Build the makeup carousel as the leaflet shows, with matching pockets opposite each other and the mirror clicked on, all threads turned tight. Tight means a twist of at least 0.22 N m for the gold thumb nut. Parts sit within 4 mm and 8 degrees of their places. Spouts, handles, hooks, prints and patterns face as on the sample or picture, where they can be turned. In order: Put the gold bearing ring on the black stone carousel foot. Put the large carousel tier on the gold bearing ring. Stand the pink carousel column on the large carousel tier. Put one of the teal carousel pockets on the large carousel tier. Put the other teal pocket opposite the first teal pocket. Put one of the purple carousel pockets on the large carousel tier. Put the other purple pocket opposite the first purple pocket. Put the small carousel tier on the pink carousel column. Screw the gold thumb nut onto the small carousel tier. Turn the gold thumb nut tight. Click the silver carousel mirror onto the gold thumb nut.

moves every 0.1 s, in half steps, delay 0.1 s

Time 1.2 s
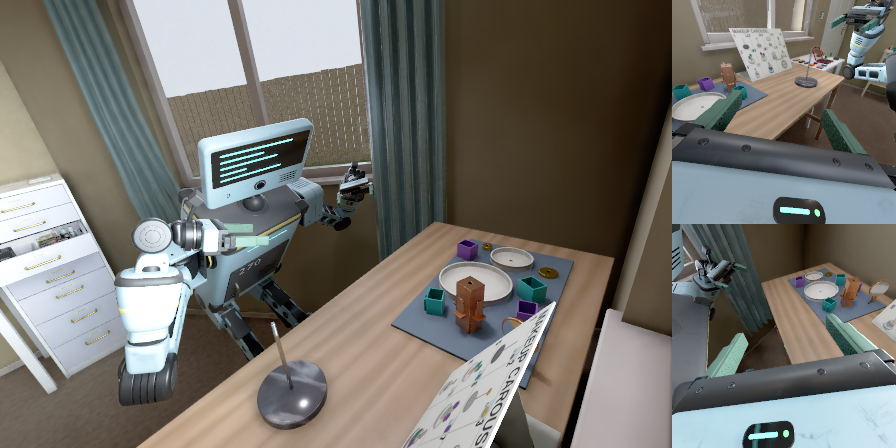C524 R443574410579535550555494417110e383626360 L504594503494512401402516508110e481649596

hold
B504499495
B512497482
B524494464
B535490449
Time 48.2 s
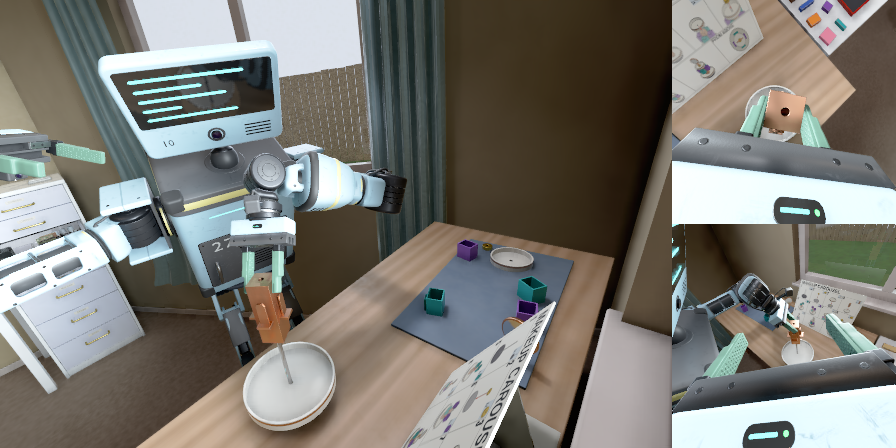C524 R396514364594535502505494400110e316566353 L458580358494583445401501513043e521564427

hold
L500502500
L500502503
L498502504
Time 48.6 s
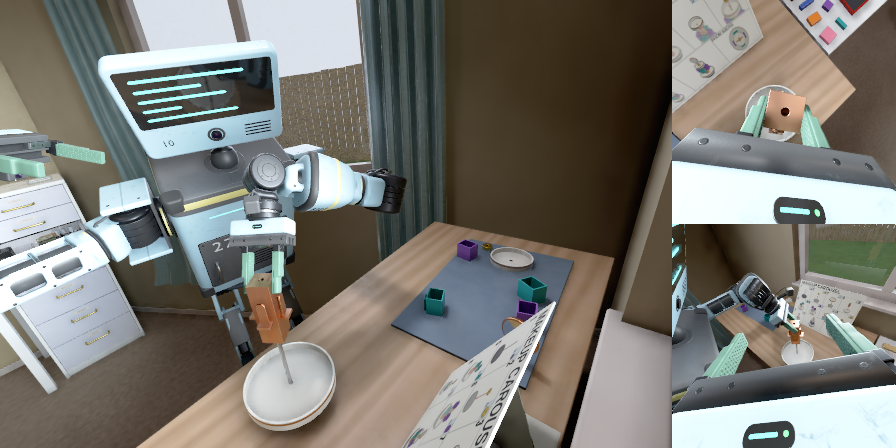C524 R396514364594535502505494400110e316566353 L457580358494583445401501513043e521564427

L501502502
L503502500
hold
L500502497
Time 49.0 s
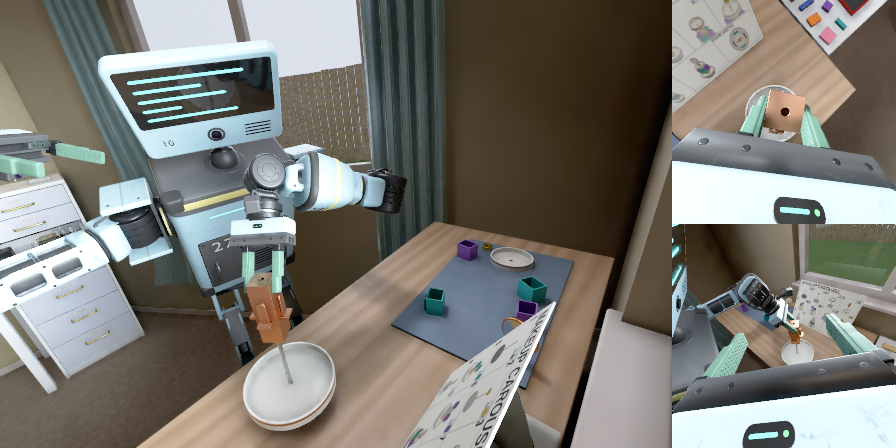C524 R396514364594535502505494400110e316566353 L458580358494583445401501513043e521564427

L498502497
hold
hold
L502502499
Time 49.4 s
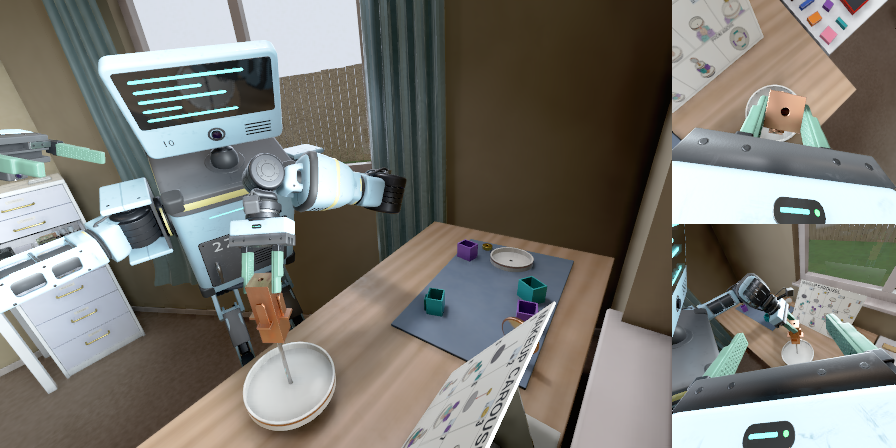C524 R396514364594535502505494400110e316566353 L457580358494584445401501513043e521563426

L502506499
L502508499
hold
hold
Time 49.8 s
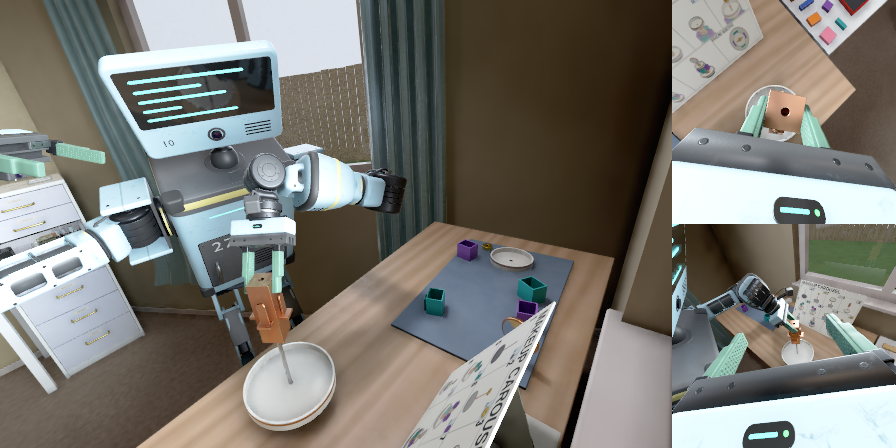C524 R396514364594535502505494400110e316566353 L458580358494583445401501513043e521564427

L500506497
L499502496
L500502497
L500502500
L502502503
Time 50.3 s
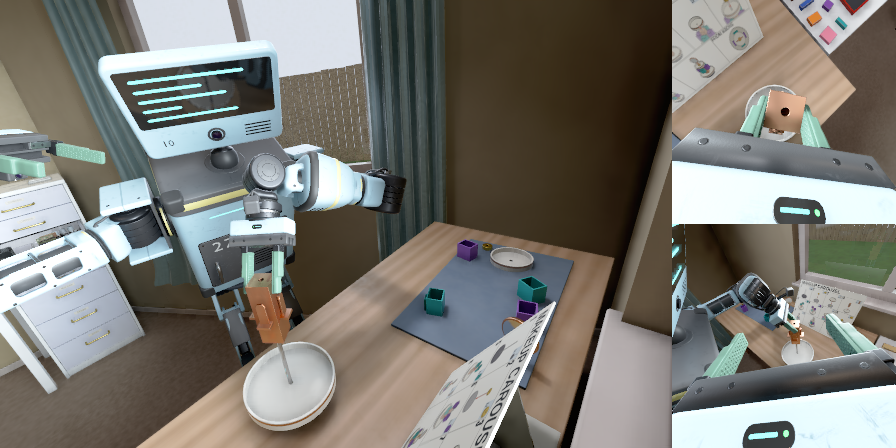C524 R396514364594535502505494400110e316566353 L458580358494584445401501513043e521564427

L501502504
L503502500
L503502498
L502502496
